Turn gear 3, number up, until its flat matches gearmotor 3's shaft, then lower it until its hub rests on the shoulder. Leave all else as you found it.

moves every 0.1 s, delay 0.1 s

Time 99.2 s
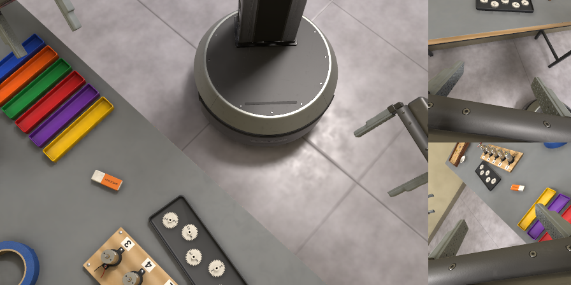C571 R429659349542560432411541481110e394637454 L570686304432566468461505592110e656658370

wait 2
R501502499500500500493
R502508494
R505517488500500500489
R508530480500500499500
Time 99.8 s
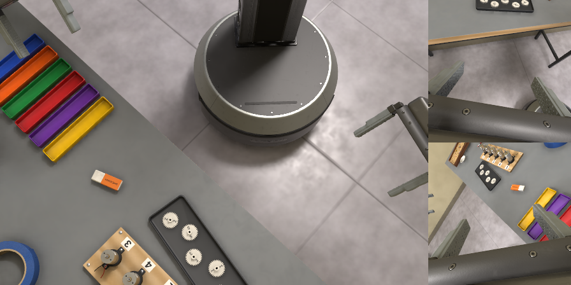C571 R430661348542560432411541481096e393637452 L570686304432566468461505592110e656658370

R511541473499500499488
R513549467
R514552465499500499490
R515547465500500500500
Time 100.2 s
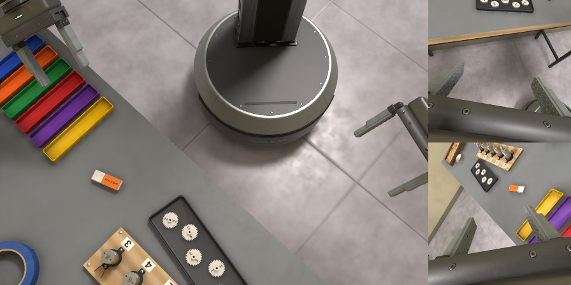C571 R434677337543559432411542480073e392638443 L570686304433566467461505592110e656658370

R514538466501501502500
R512530467502501504492
R511523466502500506500e512530460
R512517465503500508500e521545459
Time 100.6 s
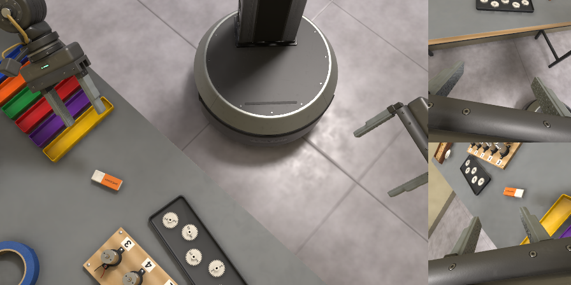C571 R440692323541562433410540482062e393642427 L570686304433566468461505592110e656658370

R515514463504500509492e526545453
R517514458506500511500e528533442
R519515450507499512492
R521514445507499514500
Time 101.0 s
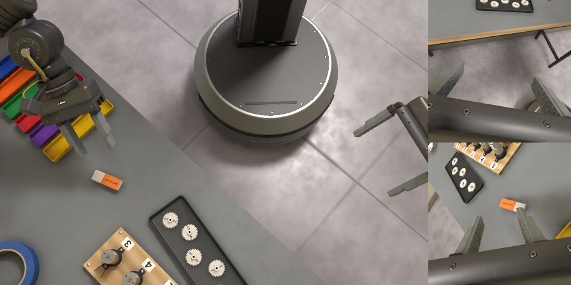C571 R446698308533570437406529483047e404656406 L570686304433566467461505592110e656658370

R521515443508499515493 L500500500
R521515443508499516500
R520515444508499515496
R518513453506499513500
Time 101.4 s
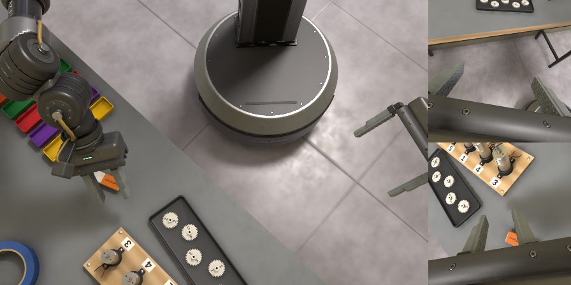C571 R454704286519581445402512483035e422657377 L570686304433566467461505592110e656658370

R514509463505500510500
R508506477503501507500
R503503488
hold
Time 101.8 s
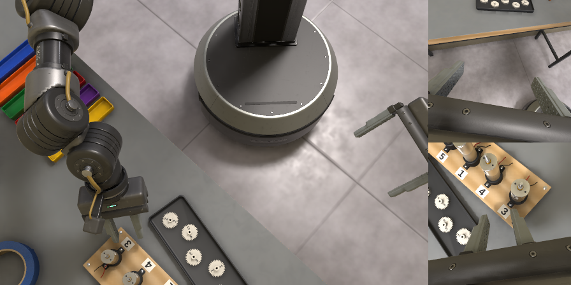C571 R460708272509587451402500482035e433653365 L570686304432566468461505592110e656658370

R499501500500500500500
hold
hold
R502500500500499500500
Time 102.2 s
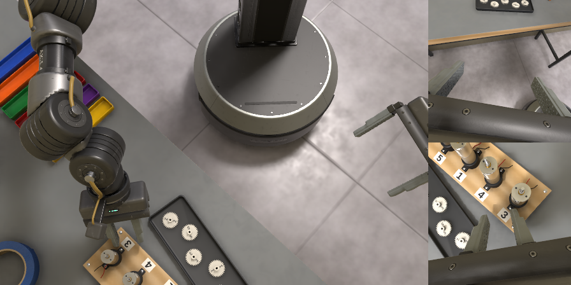C571 R459708272509587451402500483035e433653365 L570686304432566468461505592110e656658370

R505499499499497500500
R513497497498491499500
R524495494496484498500
R538493490495475497500
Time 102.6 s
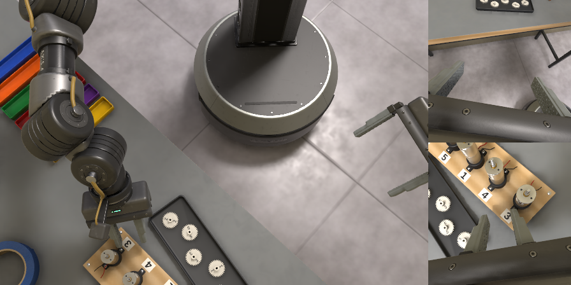C571 R463708271513586450403500475035e434653364 L570686304432566468461505592110e656658370

R549493488493467496500
R551496487492465495500
R548501489493467495500
R535504492495476497500
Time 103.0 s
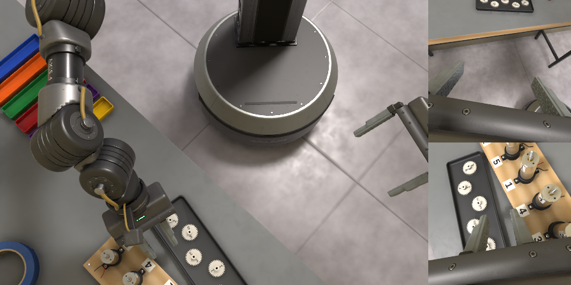C571 R481706267539580454422501437035e442649357 L570686304432566468461505592110e656658370

R523505495496484498500
R511505498498492499500
R504503500
hold
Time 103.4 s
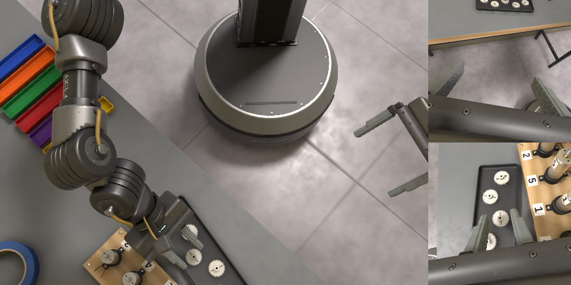C571 R490708265549577459436500423035e447647354 L570686304432566468461505592110e656658370

hold
hold
R502503499500500500489
R503506497500500500484
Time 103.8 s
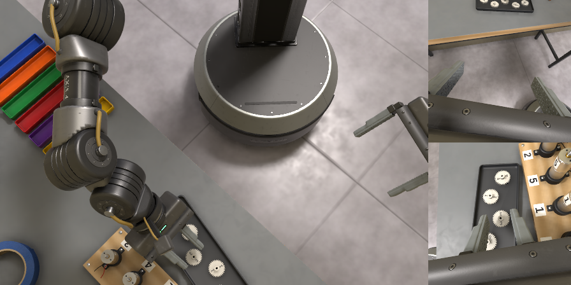C571 R490708265549577459436500423029e447647354 L570686304432566468461505592110e656658370

R505508497
R504508497
R503507498
R501505498
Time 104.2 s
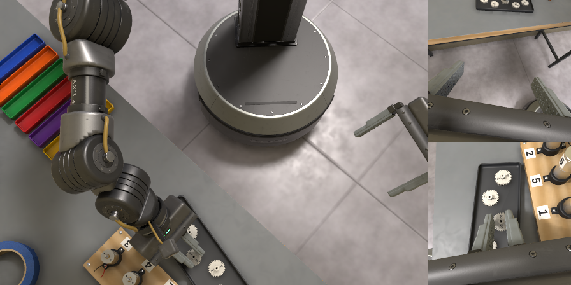C571 R491711264549577459436500423019e451647352 L570686304432566468461505592110e656658370

hold
R500501500
hold
R500500500500500500481
hold
